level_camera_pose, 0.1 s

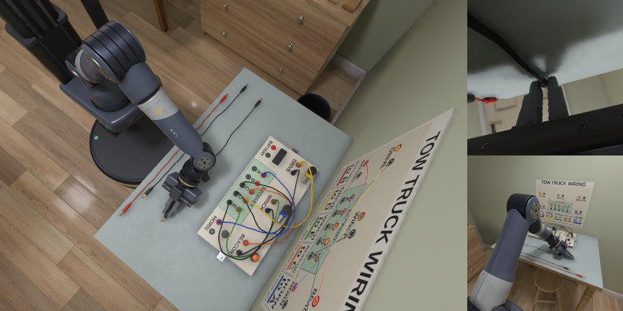R -153 811 70, -49 56 -67, 81 0 -59, 10. Base. Camera 831, 7 95 31, 100 -7 0
R462703267451556433581500441010 B500500500

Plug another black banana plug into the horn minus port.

R459697264451559435579498439000
